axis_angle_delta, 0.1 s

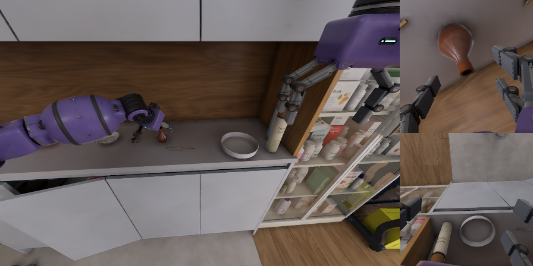R 501 -186 300, 0 0 -100, 0 100 0, 128. L 739 307 86, 70 7 -71, 10 98 19, 89. Camera 209 16 436, 81 15 -56, 18 -98 0

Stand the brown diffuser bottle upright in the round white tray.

right position: 0.0 0.0 0.0
left position: -0.1 0.1 -2.5; rotation: -0.65 -0.25 0.72 0.1
